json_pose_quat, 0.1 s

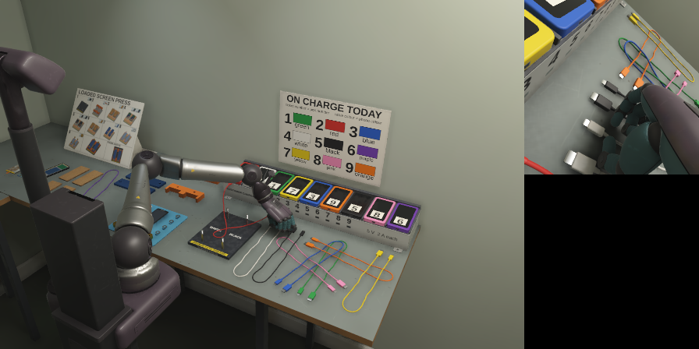R 557 -216 825, 0 0 -100, 1 -100 0, 6, tips 18 32 107, 18 62 108, 7 43 74, -10 40 66, -22 39 59. Base. Camera -621 -797 1802, 76 42 -49, 49 -87 0
{"arm": {"position": [0.557, -0.216, 0.825], "rotation": [0.000, -1.000, -0.003, -0.001], "gripper": 0.006, "thumb": [0.018, 0.032, 0.107], "index": [0.018, 0.062, 0.108], "middle": [0.007, 0.043, 0.074], "ring": [-0.010, 0.040, 0.066], "little": [-0.022, 0.039, 0.059]}, "base": [0.000, 0.000, 0.000]}

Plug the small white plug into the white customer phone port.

{"arm": {"position": [0.557, -0.217, 0.815], "thumb": [0.017, 0.032, 0.107], "middle": [0.006, 0.044, 0.074], "little": [-0.021, 0.039, 0.059]}}
